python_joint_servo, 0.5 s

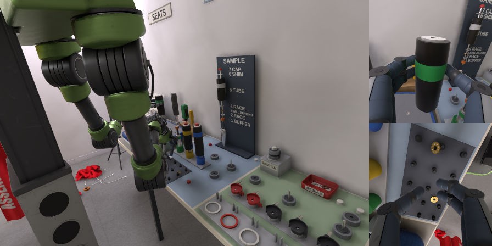R joints -51 11 97 -24 -76 -144, 432 146 94, 1 -1 -100, -97 -24 0, 21, tips 0 -19 146, 12 18 146, -12 18 146. L joints 44 16 92 95 -105 18, 605 402 320, 93 -38 0, -38 -93 0, 41, tips 0 29 145, 12 -29 146, -12 -29 146. Torso joints 643. Base. Camera -128 -654 624, 62 71 -34, 72 -69 -12
right.servo_j([-0.897, 0.199, 1.695, -0.425, -1.328, -2.508])
right.gripper.move(0.021)
right.move_thumb(0.000, -0.019, 0.146)
right.move_index(0.012, 0.018, 0.146)
right.move_middle(-0.012, 0.018, 0.146)
left.servo_j([0.765, 0.273, 1.606, 1.658, -1.839, 0.320])
left.gripper.move(0.041)
left.move_thumb(0.000, 0.029, 0.145)
left.move_index(0.012, -0.029, 0.146)
left.move_middle(-0.012, -0.029, 0.146)
torso.move(0.643)
base.move(0.000, 0.000, 0.000)

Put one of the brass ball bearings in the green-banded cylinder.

right.servo_j([-1.032, 0.323, 1.443, -0.492, -1.258, -2.344])
right.move_thumb(0.000, -0.020, 0.145)
right.move_middle(-0.012, 0.019, 0.146)
left.servo_j([0.764, 0.272, 1.610, 1.658, -1.838, 0.322])
left.gripper.move(0.027)
left.move_thumb(0.000, -0.007, 0.129)
left.move_index(0.012, 0.005, 0.132)
left.move_middle(-0.012, 0.005, 0.131)
